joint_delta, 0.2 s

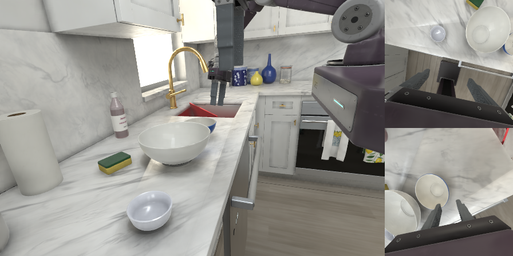R joints 32 56 73 18 55 -20, 486 -381 141, 10 23 -97, -38 -89 -25, 44. L joints -22 5 112 0 62 22, 337 72 330, 0 0 -100, 0 -100 0, 110. Torso joints 846. Camera 266 491 347, 35 -88 -33, -94 -34 -8

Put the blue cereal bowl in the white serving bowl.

R513565432536498510500 L500499501500501500500
